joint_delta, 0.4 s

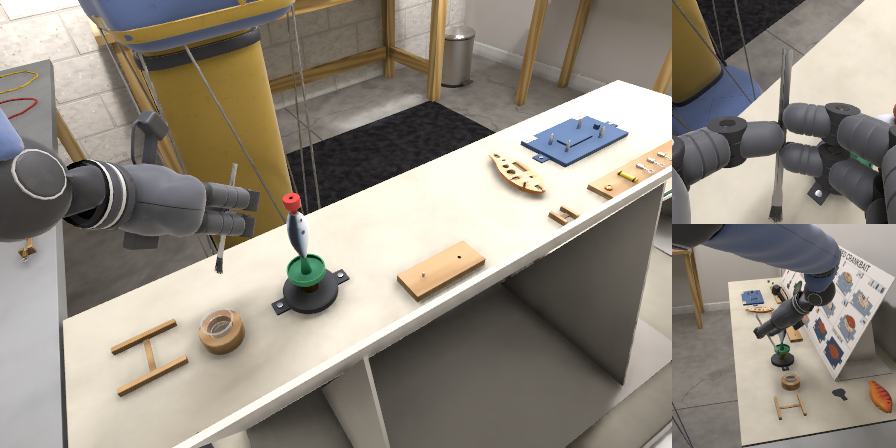R joints 93 49 -114 107 -51 41 114, 593 -150 162, -47 58 -66, 78 63 0, 0, tips 0 -12 158, 15 9 160, -15 8 160. Torso joints 828. Base. Camera 1036 -198 484, -68 30 -66, 48 87 -10

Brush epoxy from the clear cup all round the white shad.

R461487486409503610425501t500507496i500493496m500493496 B500500499
